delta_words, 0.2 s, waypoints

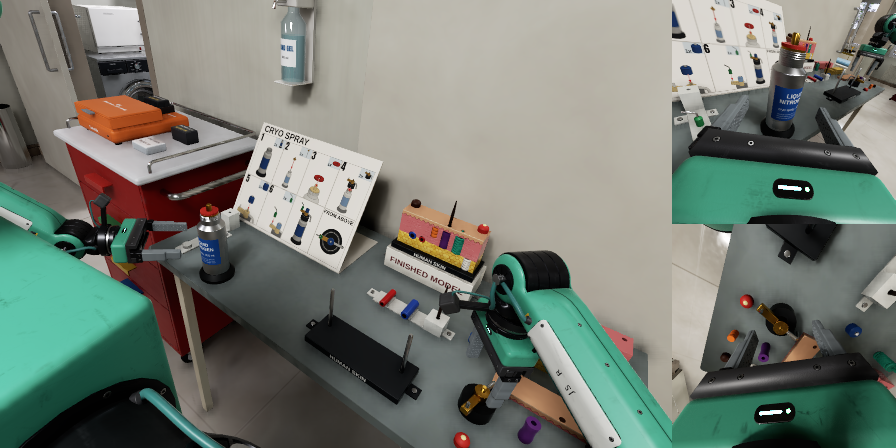R 279 504 369, 0 100 0, -3 0 100, 81. L -325 486 673, 97 8 22, 22 0 -98, 100. Base. Camera 591, 4 53 85, 100 -7 0

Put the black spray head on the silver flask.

R right 2 down 8 near 2 ccw 2 L right 9 down 2 away 2 B500500500
